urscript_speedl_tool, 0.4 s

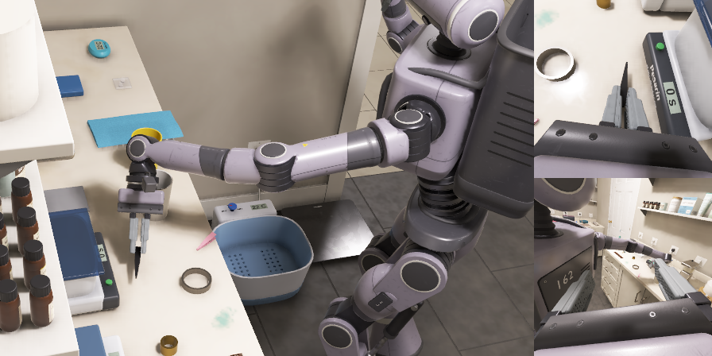R 360 983 1949, -26 7 -96, -92 -33 22, 94. L -118 1328 1364, 3 74 -68, -100 0 -5, 11. Camera 1374, 7 63 77, 99 -12 0

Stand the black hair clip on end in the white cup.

speedl(in_tool([0.000, 0.000, 0.000, 0.00, 0.00, 0.00]), a=5) # right
rq_move(0) # right
speedl(in_tool([0.059, -0.021, -0.189, -0.04, -0.54, 0.15]), a=5) # left
rq_move(233) # left
